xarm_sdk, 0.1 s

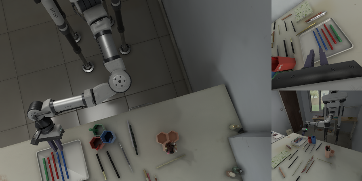R 700 -412 75, 71 -12 -70, -34 -92 -19, 17. Camera 832 -70 1258, -17 8 -98, 45 89 -1
arm.set_servo_cartesian([700.0, -412.2, 74.9, -165.1, -43.8, -30.5])
arm.set_gripper_position(134)

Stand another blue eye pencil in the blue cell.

arm.set_servo_cartesian([701.8, -419.3, 58.6, -177.7, -46.0, -12.4])
